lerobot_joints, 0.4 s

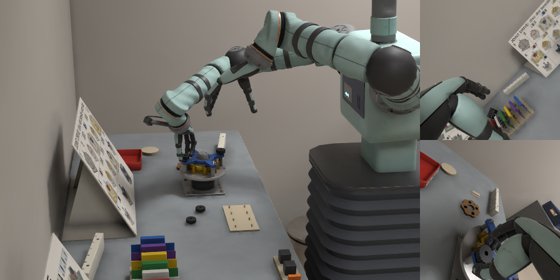R joints 76 36 -79 67 134 -144 -135, 505 -232 120, 0 0 -100, -53 -84 0, 33, tips 12 16 104, 18 62 105, 4 62 105. L joints 100 88 -70 126 110 -91 91, 436 240 404, 0 0 -100, -100 0 0, 81, tips 13 10 103, 18 -89 104, 3 -90 105. Torso joints 306. Base. Camera 646 1688 859, -11 -94 -34, -99 11 0
{"right_j1.pos": 75.6, "right_j2.pos": 36.2, "right_j3.pos": -79.4, "right_j4.pos": 67.2, "right_j5.pos": 134.1, "right_j6.pos": -144.2, "right_j7.pos": -134.5, "right_grip.pos": 42, "right_thumb_x.pos": 12.5, "right_thumb_y.pos": 16.0, "right_thumb_z.pos": 104.3, "right_index_x.pos": 17.9, "right_index_y.pos": 62.5, "right_index_z.pos": 105.4, "right_middle_x.pos": 4.0, "right_middle_y.pos": 61.7, "right_middle_z.pos": 105.0, "left_j1.pos": 99.7, "left_j2.pos": 88.5, "left_j3.pos": -70.2, "left_j4.pos": 126.3, "left_j5.pos": 110.3, "left_j6.pos": -91.4, "left_j7.pos": 91.2, "left_grip.pos": 100, "left_thumb_x.pos": 12.7, "left_thumb_y.pos": 10.3, "left_thumb_z.pos": 103.3, "left_index_x.pos": 17.8, "left_index_y.pos": -89.0, "left_index_z.pos": 104.3, "left_middle_x.pos": 3.4, "left_middle_y.pos": -89.5, "left_middle_z.pos": 105.2, "t1.pos": 306.1, "forward.pos": 0.0, "left.pos": 0.0, "turn_left.pos": 0.0}

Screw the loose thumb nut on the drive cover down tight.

{"right_j1.pos": 75.5, "right_j2.pos": 36.0, "right_j3.pos": -79.4, "right_j4.pos": 67.4, "right_j5.pos": 133.7, "right_j6.pos": -144.3, "right_j7.pos": -134.7, "right_grip.pos": 38, "right_thumb_x.pos": 12.5, "right_thumb_y.pos": 18.9, "right_thumb_z.pos": 104.3, "right_index_x.pos": 17.9, "right_index_y.pos": 60.0, "right_index_z.pos": 105.4, "right_middle_x.pos": 3.5, "right_middle_y.pos": 59.2, "right_middle_z.pos": 105.0, "left_j1.pos": 99.7, "left_j2.pos": 88.5, "left_j3.pos": -70.2, "left_j4.pos": 126.3, "left_j5.pos": 110.3, "left_j6.pos": -91.4, "left_j7.pos": 91.2, "left_grip.pos": 100, "left_thumb_x.pos": 12.7, "left_thumb_y.pos": 10.3, "left_thumb_z.pos": 103.3, "left_index_x.pos": 17.8, "left_index_y.pos": -89.0, "left_index_z.pos": 104.3, "left_middle_x.pos": 3.4, "left_middle_y.pos": -89.5, "left_middle_z.pos": 105.2, "t1.pos": 306.1, "forward.pos": -0.1, "left.pos": -0.1, "turn_left.pos": 0.0}
